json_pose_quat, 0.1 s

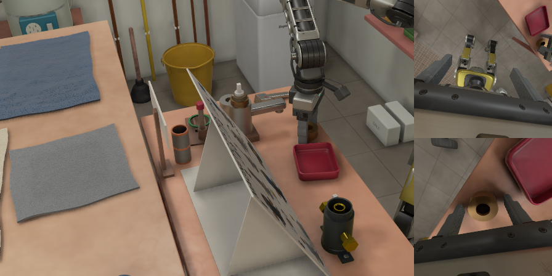R 310 -315 15, 0 0 -100, 94 33 0, 74. L 278 17 364, 0 0 -100, 0 -100 0, 110. Base. Camera 1273 350 855, -55 -59 -59, -69 72 -8
{"right": {"position": [0.310, -0.315, 0.015], "rotation": [0.001, 0.577, 0.817, 0.000], "gripper": 0.074}, "left": {"position": [0.278, 0.017, 0.364], "rotation": [0.000, -1.000, 0.001, 0.000], "gripper": 0.110}, "base": [0.000, 0.000, 0.000]}

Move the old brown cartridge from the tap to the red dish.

{"right": {"position": [0.310, -0.315, 0.027], "gripper": 0.067}}
